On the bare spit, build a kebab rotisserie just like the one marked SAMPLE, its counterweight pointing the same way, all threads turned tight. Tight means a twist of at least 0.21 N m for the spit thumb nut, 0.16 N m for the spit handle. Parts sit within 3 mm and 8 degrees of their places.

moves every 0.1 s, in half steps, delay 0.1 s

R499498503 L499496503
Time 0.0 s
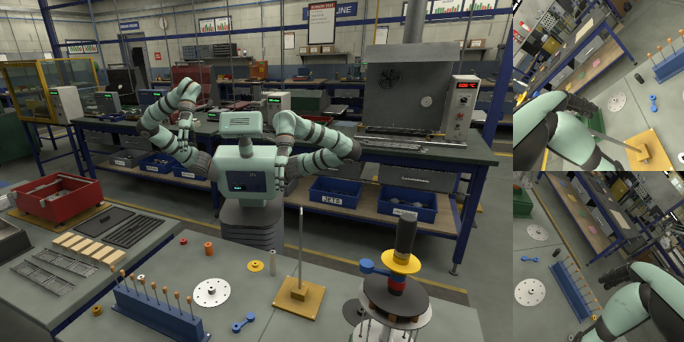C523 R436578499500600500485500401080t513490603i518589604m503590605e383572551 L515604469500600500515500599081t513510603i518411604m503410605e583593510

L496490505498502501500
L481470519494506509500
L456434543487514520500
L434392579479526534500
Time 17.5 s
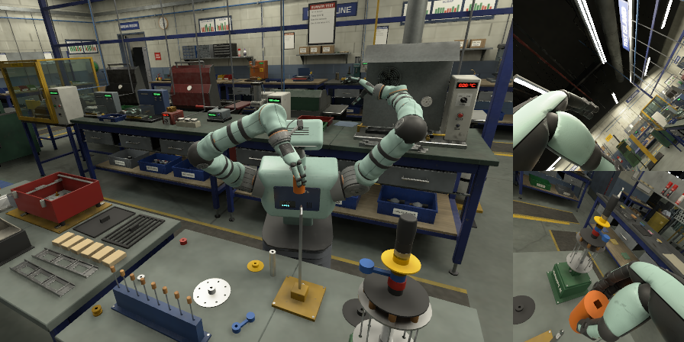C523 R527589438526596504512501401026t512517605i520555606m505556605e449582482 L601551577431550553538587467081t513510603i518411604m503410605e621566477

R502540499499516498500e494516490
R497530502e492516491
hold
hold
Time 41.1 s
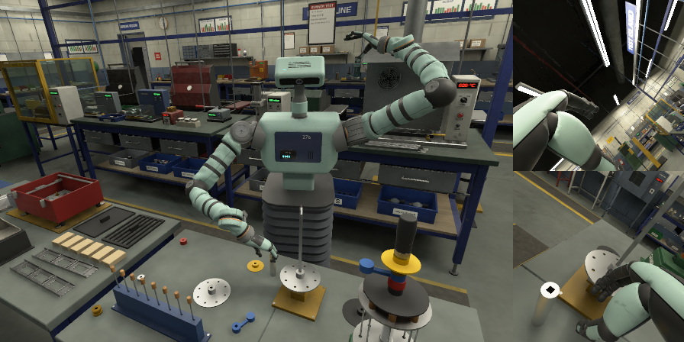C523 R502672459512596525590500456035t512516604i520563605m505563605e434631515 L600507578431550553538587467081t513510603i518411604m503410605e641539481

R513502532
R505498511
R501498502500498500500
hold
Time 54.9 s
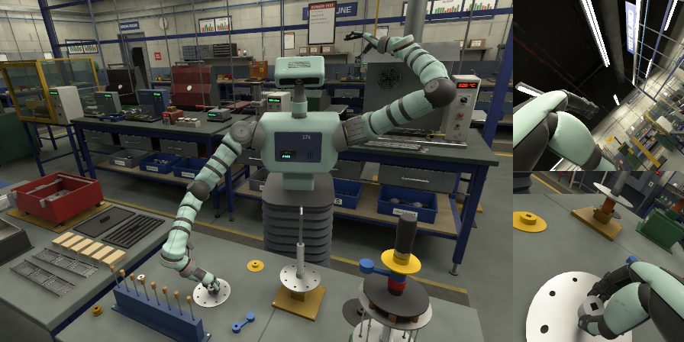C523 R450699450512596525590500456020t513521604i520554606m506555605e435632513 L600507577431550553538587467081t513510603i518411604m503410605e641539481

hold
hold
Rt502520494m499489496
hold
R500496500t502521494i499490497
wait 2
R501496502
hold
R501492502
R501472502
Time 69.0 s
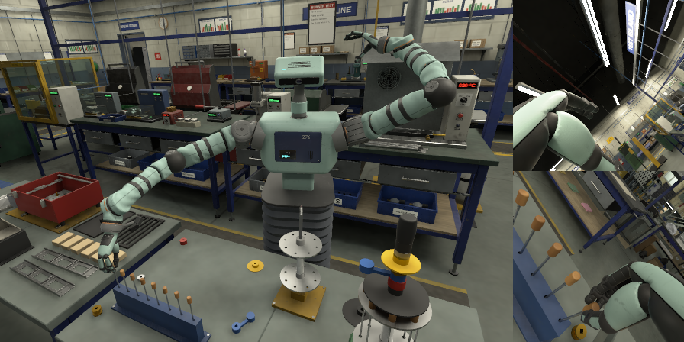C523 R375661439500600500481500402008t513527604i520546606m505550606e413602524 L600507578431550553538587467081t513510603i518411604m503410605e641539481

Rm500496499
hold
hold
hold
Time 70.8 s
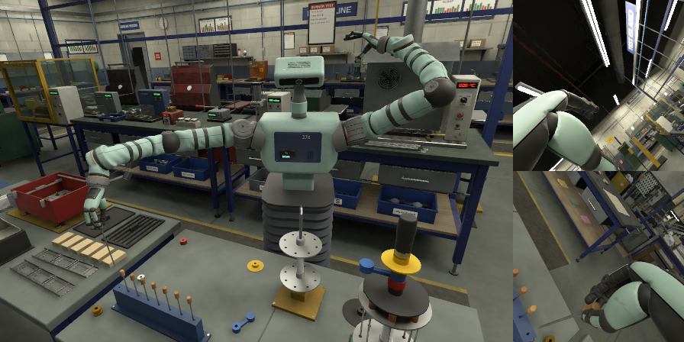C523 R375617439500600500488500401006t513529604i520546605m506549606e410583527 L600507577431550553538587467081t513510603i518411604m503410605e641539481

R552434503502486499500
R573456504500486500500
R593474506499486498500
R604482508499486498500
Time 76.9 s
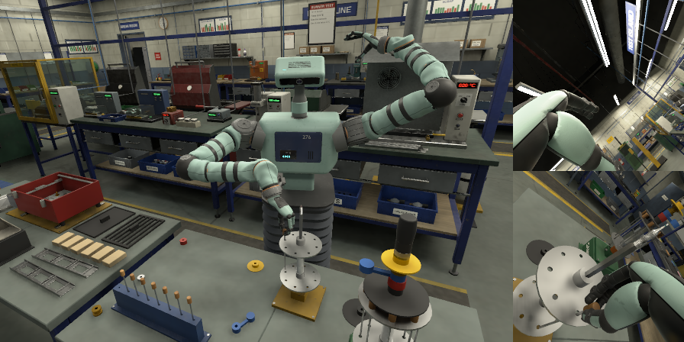C523 R517638447497600496555498417006t513529604i520546605m506549606e435598492 L600507577431550553538587467081t513510603i518411604m503410605e641539481

hold
R498500501499500498500
hold
hold
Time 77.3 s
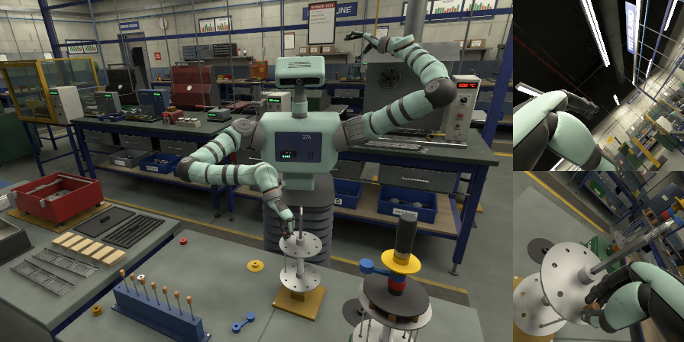C523 R517641447498600496555498417006t513529604i520546605m506549606e435600493 L600507577431550553538587467081t513510603i518411604m503410605e641539481

R499502503
R499506503t501503499m500498499
Rt500501500m500499500
Rt500499500i500501500m500501500
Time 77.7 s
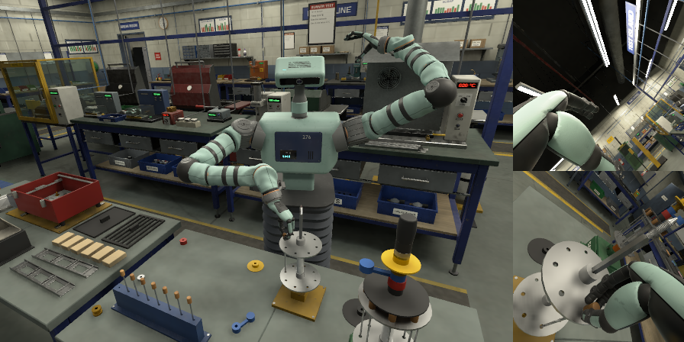C523 R517642447498600496555498417006t513529604i520546605m506549606e435600493 L600507577431550553538587467081t513510603i518411604m503410605e641539481

Rt499499500i500502500m500501500
Rt500498500i500503500m500502500
Rt500497500i500503500m500503500
Rt500494500i500507500m500506500
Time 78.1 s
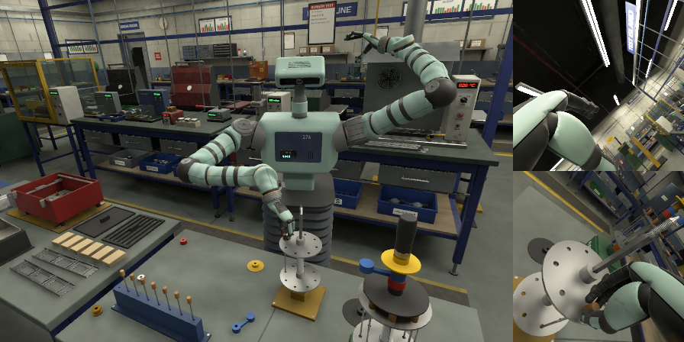C523 R517642447498600496555498417009t513527605i520548605m506551606e435601493 L600507577431550553538587467081t513510603i518411604m503410605e641539481

Ri500508501m500506500
hold
Ri500503500m500502499
hold
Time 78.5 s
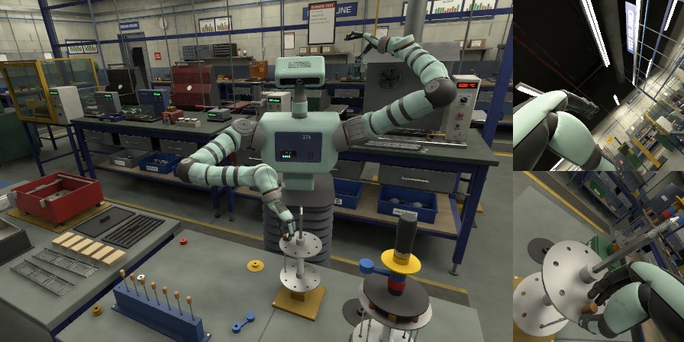C523 R517642447498600496555498417021t513522605i520555605m506556606e435601493 L600507577431550553538587467081t513510603i518411604m503410605e641539481

R499492503
R498472504
R493452504
R474438511500502500500
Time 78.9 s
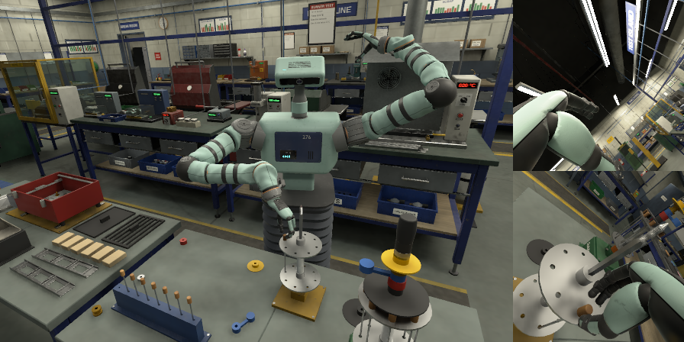C523 R517638447498600496555498417023t513521605i520557605m506557605e434599493 L600507577431550553538587467081t513510603i518411604m503410605e641539481

R451438516
R425464509500506500500
R405496498500510500500
R396512492502512499500
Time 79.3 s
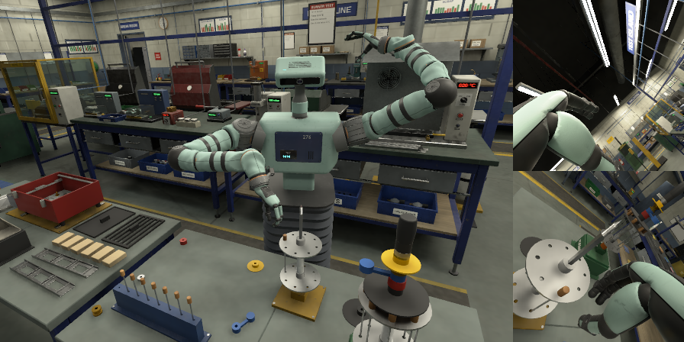C523 R504629448498600495552497415023t513521605i520557605m506558605e427590499 L601507578431550553538587467081t513510603i518411604m503410605e641539481

R397514489502512499500
R398514490501512502500
R400512491501512502500
R400512491502512499500
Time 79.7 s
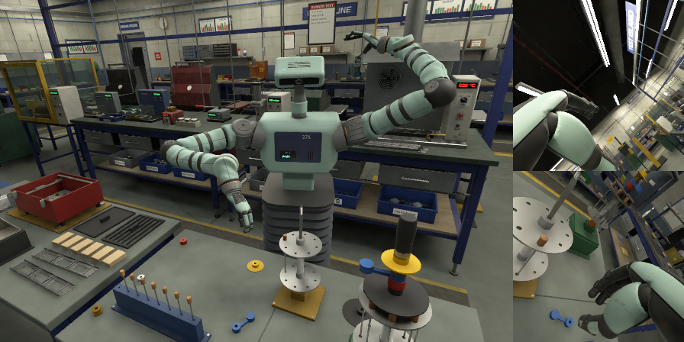C523 R481632446498600497544498410023t513521605i520557605m506558605e416589513 L600507577431550553538587467081t513510603i518411604m503410605e641539481

R399512489500512500500
R400514491500512500500
R400514491500512500500
R399514489500512500500
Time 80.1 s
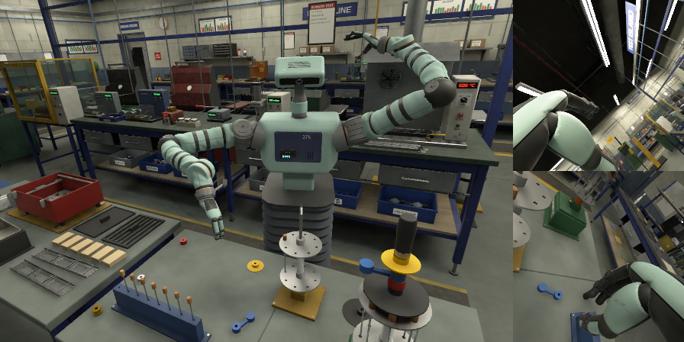C523 R459636443499600497536498407023t513521605i520557605m506558605e410587525 L600507578431550553538587467081t513510603i518411604m503410605e641539481

R399512489500512500500
R400512491500512500500
R400512491501512502500
R400512491501512502500
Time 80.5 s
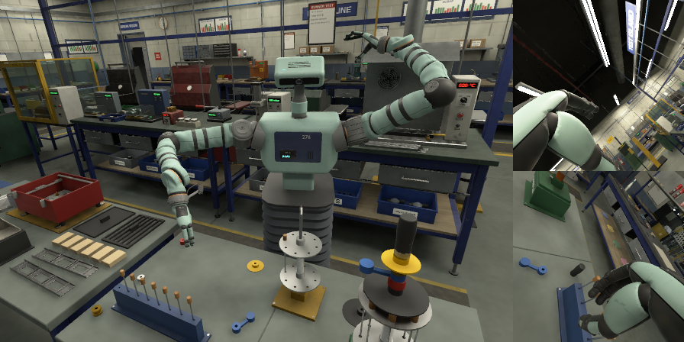C523 R437639441499600498528498404023t513521605i520557605m506558605e408586532 L600507577431550553538587467081t513510603i518411604m503410605e641539481

R399512489500512500500
R400514491500512500500
R402512490500512500500
R402512490501512502500
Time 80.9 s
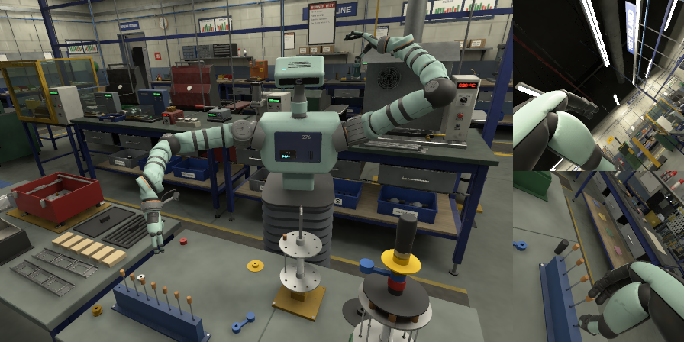C523 R415643438500600499519499402023t513521605i520557605m506558605e408588533 L600507578431550553538587467081t513510603i518411604m503410605e641539481

R402514490501512502500
R401512488501512502500
R404510489500512500500
R422510492500510500500
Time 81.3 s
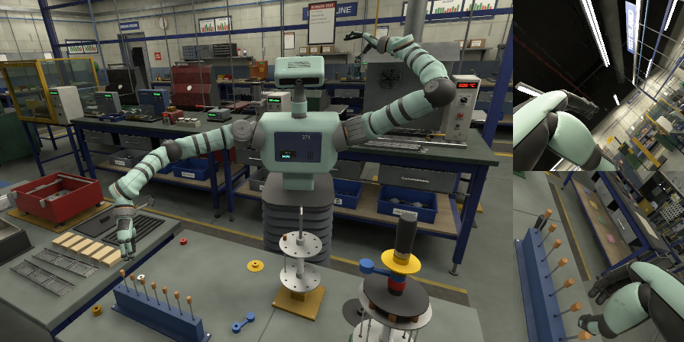C523 R392646435500600500511500401023t513521605i520557605m506558605e410593528 L600507578431550553538587467081t513510603i518411604m503410605e641539481

R445506494499506503500
R472500496500504504500
R493498500
hold
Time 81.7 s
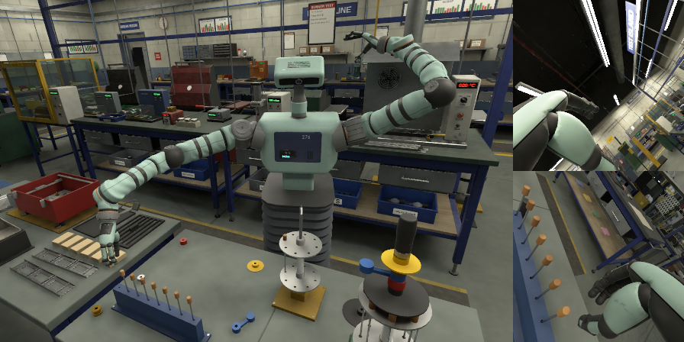C523 R381648434500600500506500400023t513521605i520557605m506558605e413596520 L600507577431550553538587467081t513510603i518411604m503410605e641539481

hold
R503496501
hold
R504496500
R506496499
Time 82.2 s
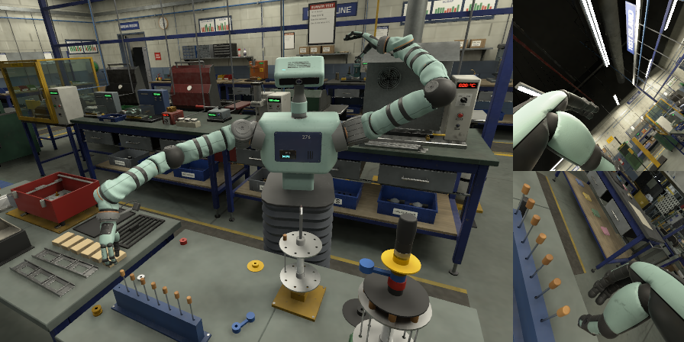C523 R382648434499600500506500400023t513521605i520557605m506558605e413596520 L600507578431550553538587467081t513510603i518411604m503410605e641539481

hold
hold
hold
R509518504499500498500
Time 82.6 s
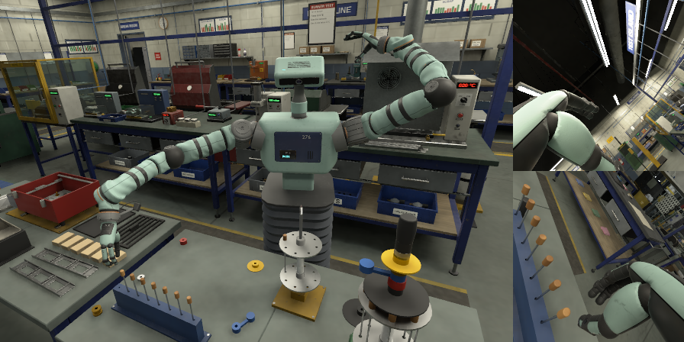C523 R382648434499600500506500400023t513521605i520557605m506558605e413596520 L600507578431550553538587467081t513510603i518411604m503410605e641539481

R515540505
R514544503
R511538503t500504500i500498500m500498500
R507534503500498500500t500506500i500495500m500495500
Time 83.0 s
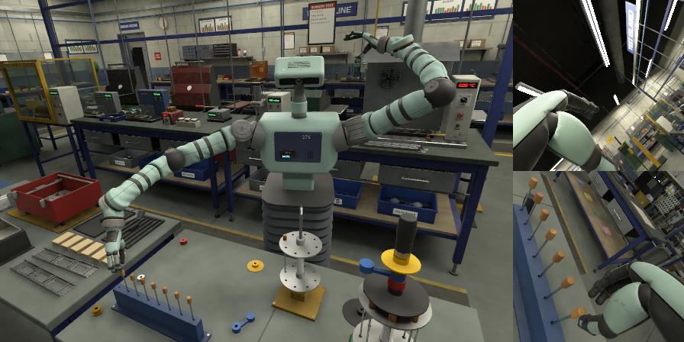C523 R384656434500600500506500400023t513521605i520557605m506557605e414600521 L600507578431550553538587467081t513510603i518411604m503410605e641539481

R502526503
R501512502500500500500t500505500i500495500m500495500
R501502502t500505500i500495500m500495500
Rt499505500i500495500m500495500
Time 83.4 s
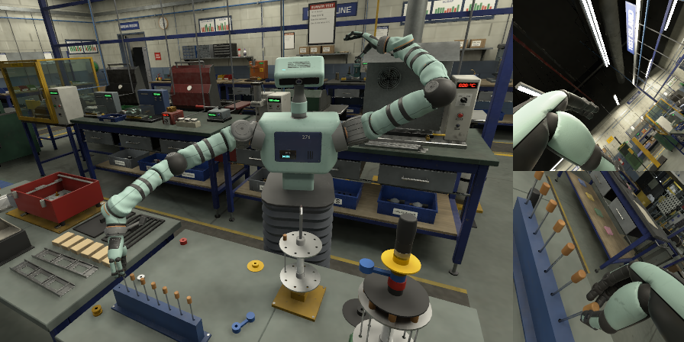C523 R385661434501600500507500400011t513528605i521551605m506552605e415603519 L600507577431550553538587467081t513510603i518411604m503410605e641539481

Ri499495500m500497500
Rt500500499i499495500m500501500
hold
Rt500507498i500499499m500496499
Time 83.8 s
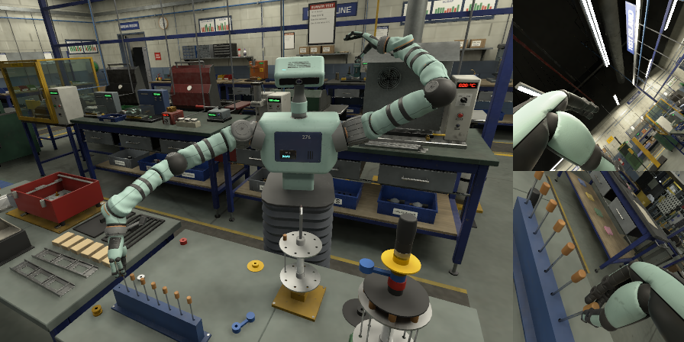C523 R385661434501600500507500400007t513528605i520546606m506551606e415603519 L600507578431550553538587467081t513510603i518411604m503410605e641539481

hold
Rm500496499
Rt500505499
Rm499496498
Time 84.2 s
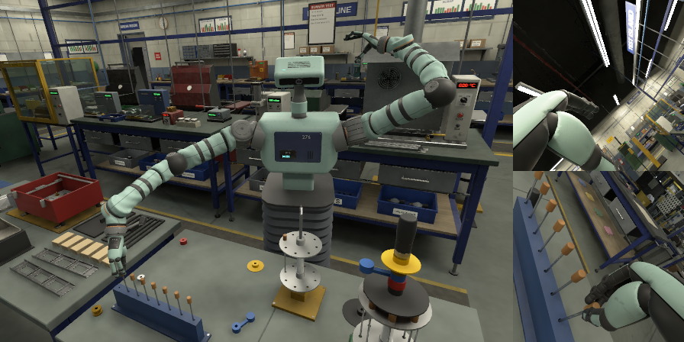C523 R385661434501600500507500400005t513530605i520546605m506551606e415603519 L600507578431550553538587467081t513510603i518411604m503410605e641539481

hold
hold
hold
hold
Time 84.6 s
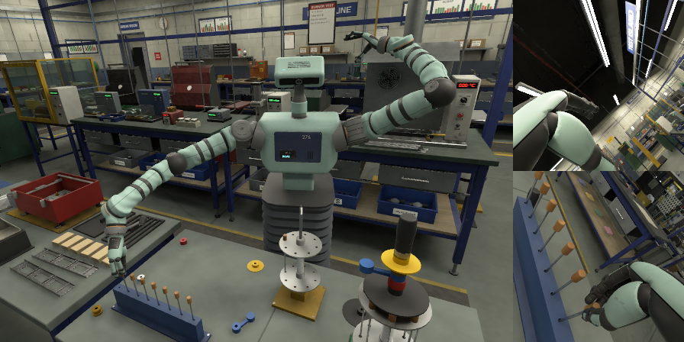C523 R385661434501600500507500400005t513530605i520546605m505550606e415603519 L600507578431550553538587467081t513510603i518411604m503410605e641539481

hold
hold
R502474503
R502450503
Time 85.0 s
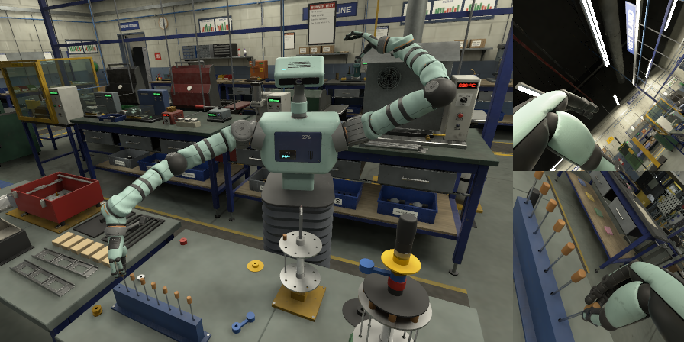C523 R385661434501600500507500400005t513530605i520546605m505550606e415603519 L600507578431550553538587467081t513510603i518411604m503410605e641539481

R501428502
R501412502e486452508
R501402502
R501402502
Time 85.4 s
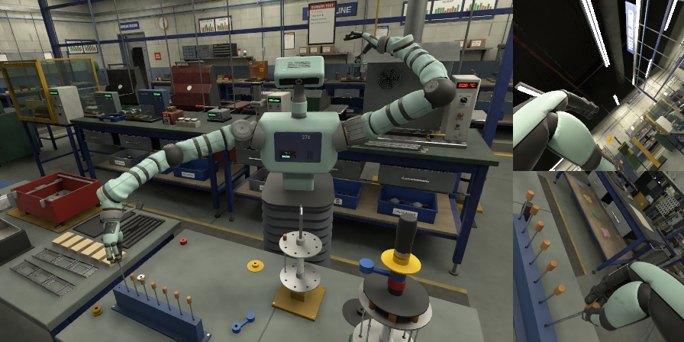C523 R385645434500600500507500400005t513530605i520546605m505550606e412595522 L600507578431550553538587467081t513510603i518411604m503410605e641539481

R503398501500502500500
R504394502
R507394503500504500500
R514400503500504500500
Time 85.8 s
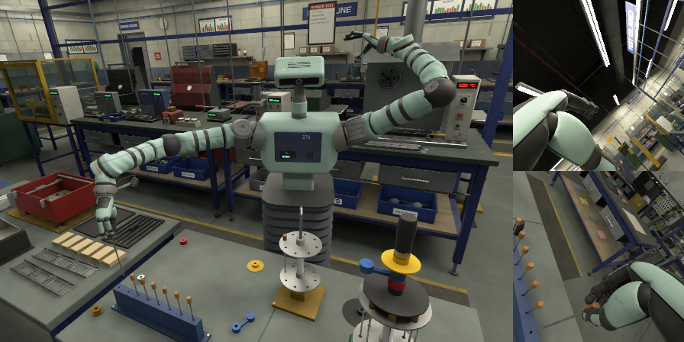C523 R385623434500600500505500400005t513530605i520546605m505550606e411585524 L600507577431550553538587467081t513510603i518411604m503410605e641539481

R531416504500504500500
R550434509500506500500
R573456511
R591474514501504497500e494472532
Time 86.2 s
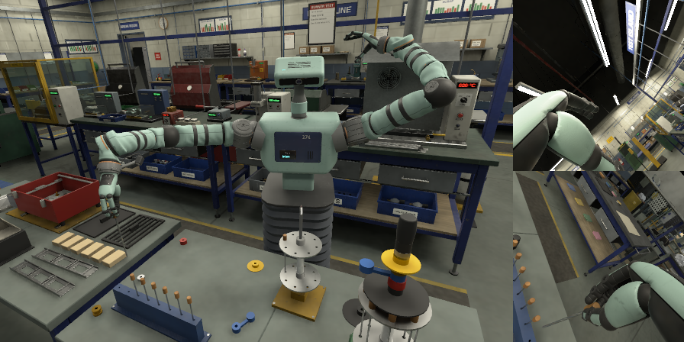C523 R393606435499600500501500400005t513530605i520546605m505550606e410577527 L600507577431550553538587467081t513510603i518411604m503410605e641539481

R603484514501504497500
R608488515500504500500
R610490514500504500500
R610490514501504497500
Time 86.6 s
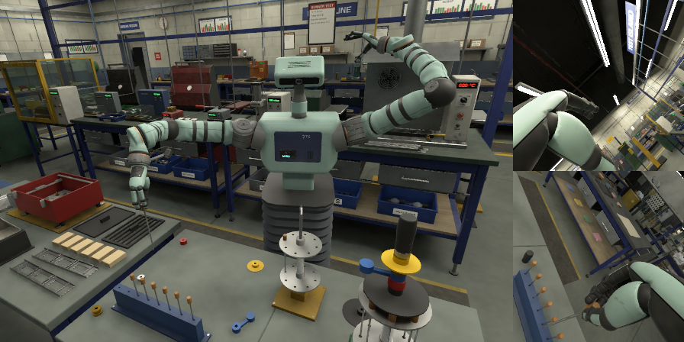C523 R415603438499600500498500400005t513530605i520546605m505550606e409572533 L600507578431550553538587467081t513510603i518411604m503410605e641539481

R610490514501504497500
R610490514501504497500
R610490514501504497500
R608488515500504500500
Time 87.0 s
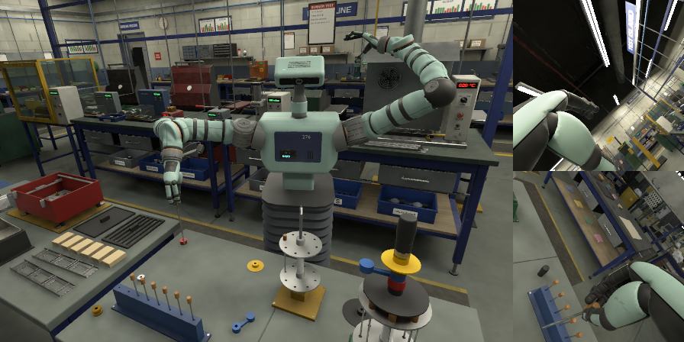C523 R436602441500600500494500400005t513530605i520546605m505550606e410569532 L600507577431550553538587467081t513510603i518411604m503410605e641539481

R608488515500504500500
R608490515502504499500
R608490515502504499500
R608488515499504498500
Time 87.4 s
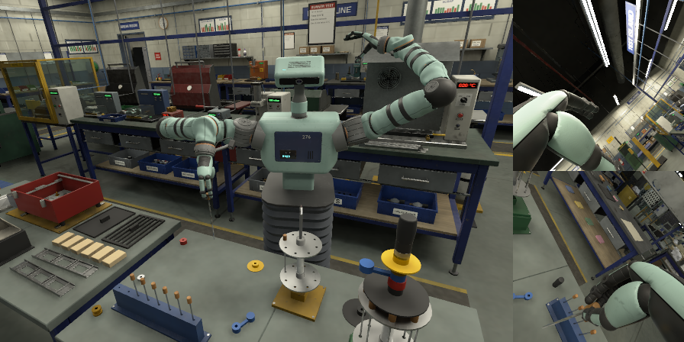C523 R463600444499600500490500400005t513530605i520546605m505550606e413568522 L600507578431550553538587467081t513510603i518411604m503410605e641539481

R608488515499504498500
R607488516502504499500t498504499
R607488516502504499500
R607488516500504500500
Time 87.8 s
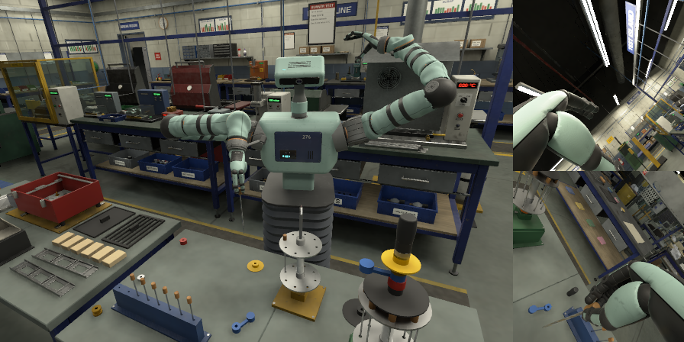C523 R484598447500600500487500401005t513530605i520546605m505550606e422563507 L600507577431550553538587467081t513510603i518411604m503410605e641539481

R607488516500506500500
R606490515
R607490516499504498500
R604488516499504498500
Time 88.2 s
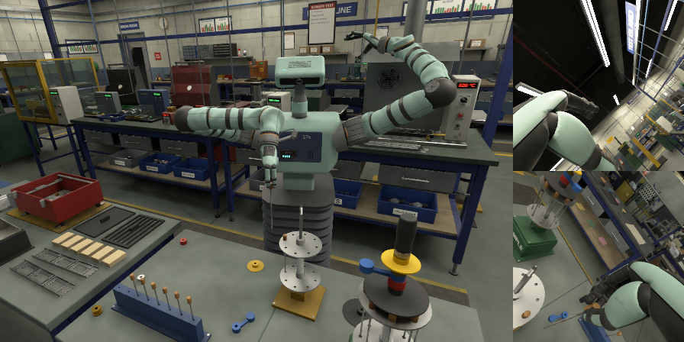C523 R510596450499600500483500401005t512530605i520546605m505550606e439554493 L600507577431550553538587467081t513510603i518411604m503410605e641539481

R584490514499504498500
R561492511
R531494509
hold
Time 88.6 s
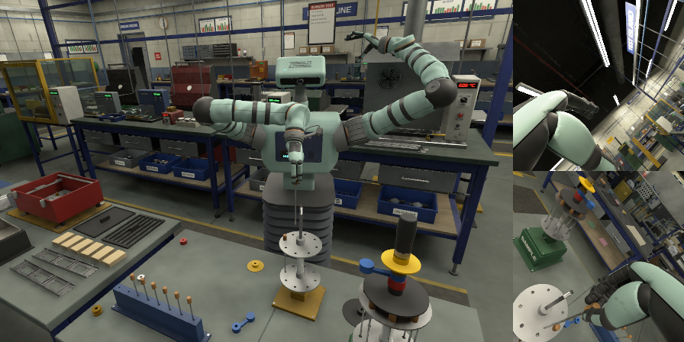C523 R528595452500600500481500402005t512530605i520546605m505550606e457546487 L601507577431550553538587467081t513510603i518411604m503410605e641539481

hold
hold
hold
hold
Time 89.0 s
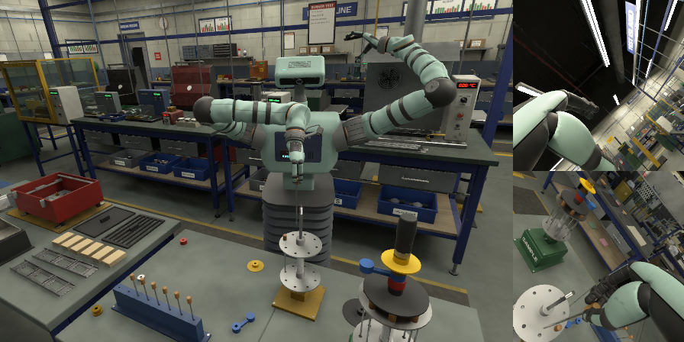C523 R527595453500600500481500402005t512530605i520546605m505550606e458546487 L600507577431550553538587467081t513510603i518411604m503410605e641539481

hold
hold
hold
hold
R490510504
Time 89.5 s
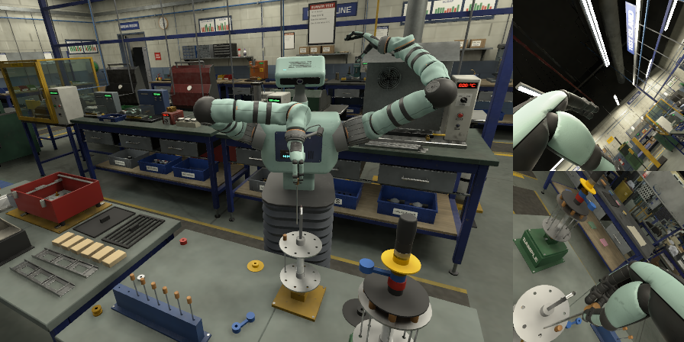C523 R528595453500600500481500402005t512530605i520546605m505550606e458546487 L601507577431550553538587467081t513510603i518411604m503410605e641539481

R485522507501502502500e491520494
R484530508e489524493
R487532506
R490530504
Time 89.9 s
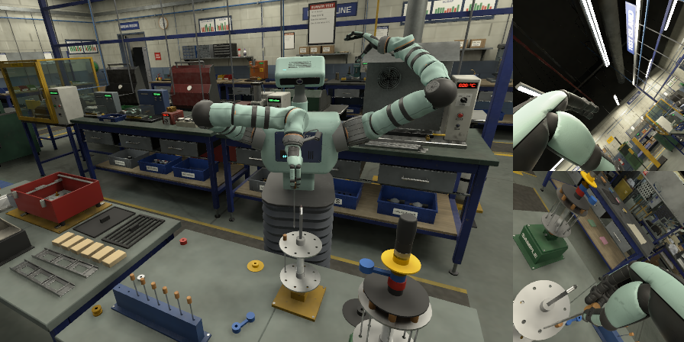C523 R525600453500600500480500402005t512530605i520546605m505550606e456549486 L601507577431550553538587467081t513510603i518411604m503410605e641539481

R496524505
R499518503
R499514503
hold
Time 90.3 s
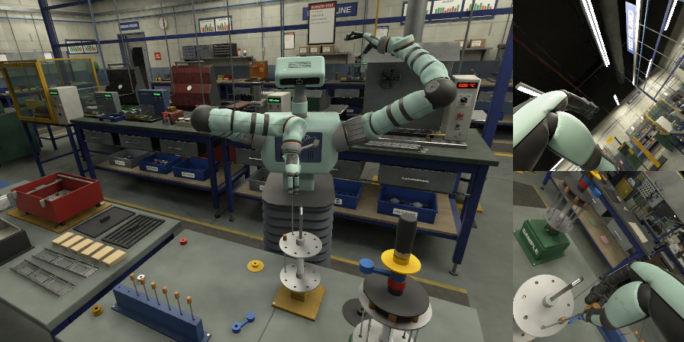C523 R525606453499600500480500402005t512530605i520546605m505550606e455553484 L600507577431550553538587467081t513510603i518411604m503410605e641539481

hold
hold
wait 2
R497498502t500505499
hold
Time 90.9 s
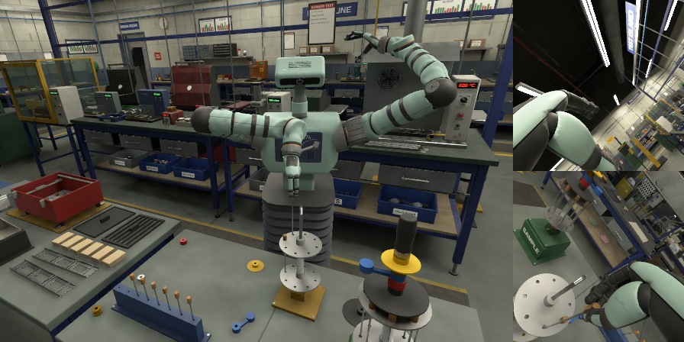C523 R525607453499600500480500402005t512530605i520546605m505550606e455553484 L600507577431550553538587467081t513510603i518411604m503410605e641539481

hold
R498496504
hold
R498500504
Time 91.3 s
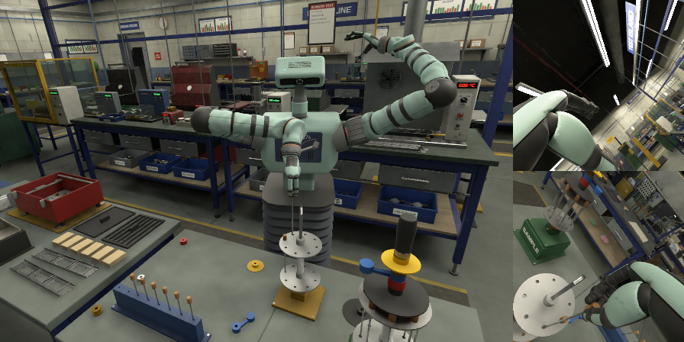C523 R524607453499600500480500402005t513530605i520546605m505551606e455553484 L601507577431550553538587467081t513510603i518411604m503410605e641539481

R499514503
R499532503
R499550503
R499564503499498498500
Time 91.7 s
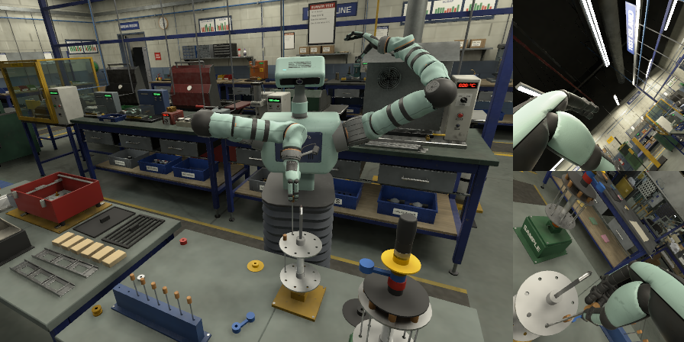C523 R524612453499600500480500402005t513530605i520546605m505551606e455555483 L601507577431550553538587467081t513510603i518411604m503410605e641539481

R499568503e501554483
R499568503e502560485
R499566503
R500564504
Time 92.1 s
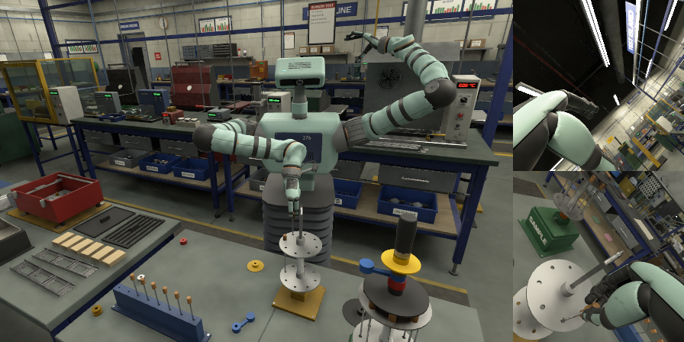C523 R525628453500600500481500402005t513530605i520546605m505551606e456567480 L600507577431550553538587467081t513510603i518411604m503410605e641540481

R500554504
R499538503
R498524504
R498514504
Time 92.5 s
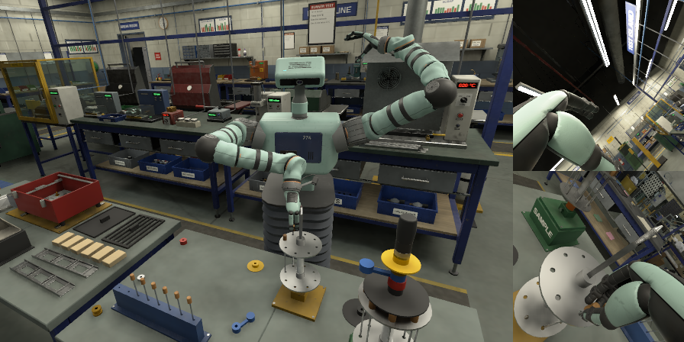C523 R525639454500600500481500402005t513530605i520546605m505551606e457575478 L601507577431550553538587467081t513510603i518411604m503410605e641539481

hold
hold
hold
R498504501
R498508501t500503499m500497499
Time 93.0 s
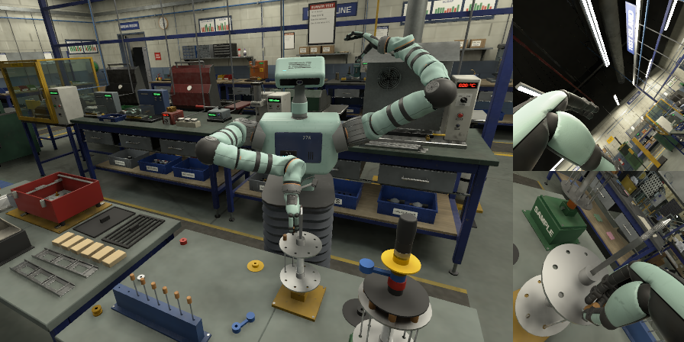C523 R525640454500600500481500402005t513530605i520546605m505551606e457577478 L601507577431550553538587467081t513510603i518411604m503410605e641539481

Rt500501500m500499500
Rt500499500i500501500m500501500
Rt500499500i500502500m500501500
Rt500498500i500503500m500502500
